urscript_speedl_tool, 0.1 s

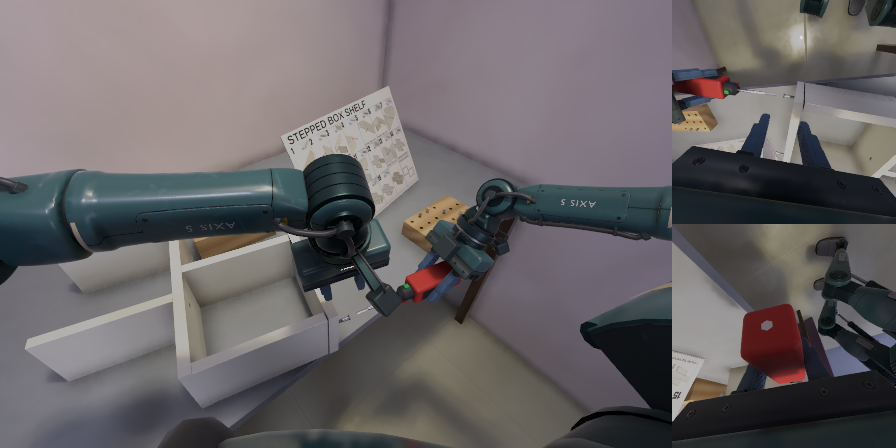R 175 497 372, -48 85 -21, 40 0 -91, 42. L 11 378 283, 5 97 23, -95 12 -29, 40. Base. Head -22 42. Camera 578, 0 67 74, 100 0 0

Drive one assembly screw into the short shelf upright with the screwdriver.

speedl(in_tool([0.000, 0.000, 0.000, 0.00, 0.00, 0.00]), a=5) # right
rq_move(181) # right
speedl(in_tool([-0.086, 0.048, 0.040, -0.19, 1.24, -0.27]), a=5) # left
rq_move(163) # left
set_base([0.000, 0.000, 0.00])
set_head([0.00, 0.00])
